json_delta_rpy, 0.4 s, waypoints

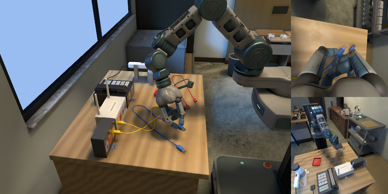R 500 206 62, -37 32 -87, 65 76 0, 10, tips 0 -15 159, -16 0 127, 0 13 158, 23 0 96. Camera 493 912 638, 16 -83 -54, -99 -17 -3

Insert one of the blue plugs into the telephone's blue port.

{"arm": {"position": {"x": 32.1, "y": -26.0, "z": 40.8}, "rotation": {"roll": -0.1, "pitch": 0.3, "yaw": -16.2}, "grip": 0.00, "thumb": {"thumb_x": 0.0, "thumb_y": 9.4, "thumb_z": -3.8}, "index": {"index_x": -3.5, "index_y": 0.0, "index_z": -3.9}, "middle": {"middle_x": 0.0, "middle_y": -17.1, "middle_z": -9.2}, "ring": {"ring_x": 0.9, "ring_y": 0.0, "ring_z": 1.8}}}
